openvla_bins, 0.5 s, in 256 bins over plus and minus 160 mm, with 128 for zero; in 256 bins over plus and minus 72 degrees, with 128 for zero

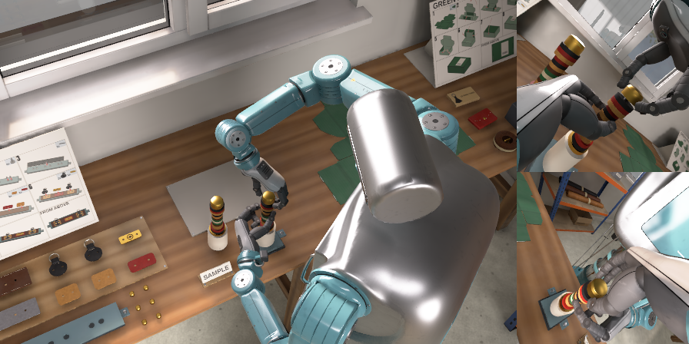R 26 65 1590, -5 58 81, 84 46 -28, 39, tips 15 20 124, 24 74 126, 6 74 126. L 21 103 1640, 64 -58 50, 77 54 -35, 12, tips 15 -29 124, 15 -66 125, 6 -45 63. Base. Camera 1558, 4 -59 -81

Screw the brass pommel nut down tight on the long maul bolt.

129 127 128 132 78 57 104 128 128 128 128 128 128 128 128 128 128 128 128 128 128 128 0 128 128 128 128 128 128 128 128 128 128 128 128
